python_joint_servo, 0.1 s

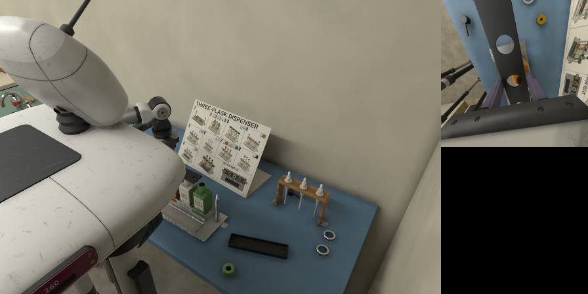R joints -99 103 76 125 71 95 62, 547 210 188, -1 1 -100, 100 0 -1, 47. Torso joints 628. Base. Camera -49 -482 852, 67 49 -56, 59 -81 -1
arm.servo_j([-1.732, 1.795, 1.322, 2.188, 1.245, 1.650, 1.078])
arm.gripper.move(0.047)
torso.move(0.628)
base.move(0.000, 0.000, 0.000)

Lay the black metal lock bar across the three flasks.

arm.servo_j([-1.629, 1.826, 1.317, 2.250, 1.212, 1.613, 0.915])
arm.gripper.move(0.037)
